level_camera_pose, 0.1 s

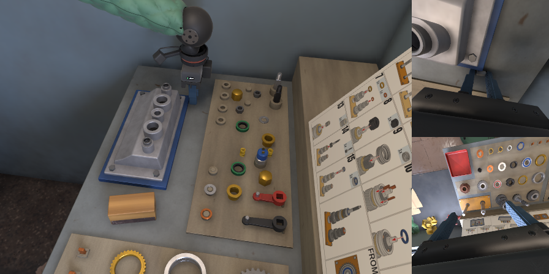R -90 201 -212, 0 100 0, 6 0 100, 110. L -19 594 660, 0 100 0, 12 0 99, 25. Base. Camera 601, 2 76 65, 100 -2 0
R478550197500600500506500600110 L495648415500600500512500599025 B500500500

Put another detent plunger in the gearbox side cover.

L495649415500600500512500599021
